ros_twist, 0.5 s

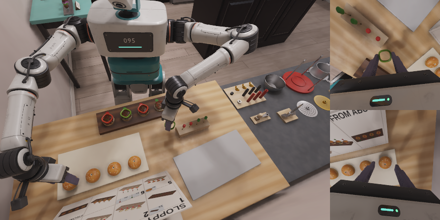R 650 -250 65, 0 0 -100, -10 -99 0, 74. L 423 173 68, 1 0 -100, 90 -43 1, 48. Base. Camera 774 89 736, -54 8 -84, 7 100 5

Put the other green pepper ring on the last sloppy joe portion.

right_twist: {linear: {x: 0.000, y: 0.000, z: 0.000}, angular: {x: 0.00, y: 0.00, z: 0.00}}
right_gripper: {position: 0.074}
left_twist: {linear: {x: -0.209, y: -0.071, z: 0.022}, angular: {x: -0.01, y: -0.01, z: -0.10}}
left_gripper: {position: 0.045}
cmd_vel: {linear: {x: 0.000, y: 0.000}, angular: {z: 0.000}}
